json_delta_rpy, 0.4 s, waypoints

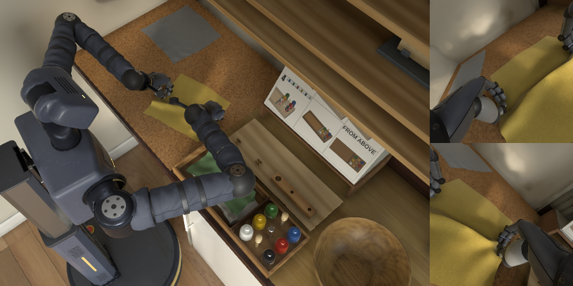R 520 43 13, 0 5 -100, 91 41 2, 1, tips 17 46 118, 23 61 123, 6 62 122, -10 40 61, -21 40 55. L 439 235 12, 4 -3 -100, -93 -37 -2, 3, tips 17 -45 118, 23 -64 123, 6 -63 122, -10 -40 63, -21 -39 56. Base. Camera 67 -691 1332, 27 42 -87, 84 -55 0

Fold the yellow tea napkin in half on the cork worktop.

{"right": {"position": {"x": -4.7, "y": -1.6, "z": 0.2}, "rotation": {"roll": 0.4, "pitch": -0.3, "yaw": 0.0}, "grip": 0.00, "thumb": {"thumb_x": 0.0, "thumb_y": 2.5, "thumb_z": 0.0}, "index": {"index_x": 0.1, "index_y": -4.9, "index_z": -0.6}, "middle": {"middle_x": 0.0, "middle_y": -5.1, "middle_z": -0.4}, "ring": {"ring_x": 0.0, "ring_y": 0.9, "ring_z": -3.3}, "little": {"little_x": -0.4, "little_y": 0.8, "little_z": -3.4}}, "left": {"position": {"x": -4.8, "y": -1.9, "z": -0.1}, "rotation": {"roll": 0.1, "pitch": -0.6, "yaw": 0.0}, "grip": 0.15, "thumb": {"thumb_x": -1.8, "thumb_y": 7.3, "thumb_z": 4.2}, "index": {"index_x": 0.4, "index_y": -0.8, "index_z": 1.4}, "middle": {"middle_x": 0.0, "middle_y": 0.6, "middle_z": 2.4}, "ring": {"ring_x": -0.4, "ring_y": -0.4, "ring_z": 1.3}, "little": {"little_x": 0.1, "little_y": 0.0, "little_z": 1.6}}, "base": {"forward": 0.2, "left": 0.0, "turn_left": 0.0}}
